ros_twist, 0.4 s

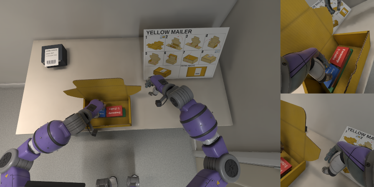R 591 -220 961, 1 32 -95, 97 24 9, 22, tips 15 28 124, 21 65 126, 4 65 125, -12 66 122. L 518 39 859, 3 4 -100, -87 50 -1, 22, tips 15 -28 124, 21 -65 125, 4 -65 125, -13 -66 122. Base. Camera 316 -150 1721, 32 -3 -95, -6 -100 1

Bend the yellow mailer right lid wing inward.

right_twist: {linear: {x: -0.005, y: 0.060, z: -0.016}, angular: {x: 0.00, y: 0.00, z: 0.00}}
right_gripper: {position: 0.022}
right_thumb: {thumb_x: 0.000, thumb_y: 0.000, thumb_z: 0.000}
right_index: {index_x: 0.000, index_y: 0.000, index_z: 0.000}
right_middle: {middle_x: 0.000, middle_y: 0.000, middle_z: 0.000}
right_ring: {ring_x: 0.000, ring_y: 0.000, ring_z: 0.000}
left_twist: {linear: {x: 0.000, y: 0.000, z: 0.000}, angular: {x: 0.00, y: 0.00, z: 0.00}}
left_gripper: {position: 0.022}
left_thumb: {thumb_x: 0.000, thumb_y: 0.000, thumb_z: 0.000}
left_index: {index_x: 0.000, index_y: 0.000, index_z: 0.000}
left_middle: {middle_x: 0.000, middle_y: 0.000, middle_z: 0.000}
left_ring: {ring_x: 0.000, ring_y: 0.000, ring_z: 0.000}
cmd_vel: {linear: {x: 0.000, y: 0.000}, angular: {z: 0.000}}
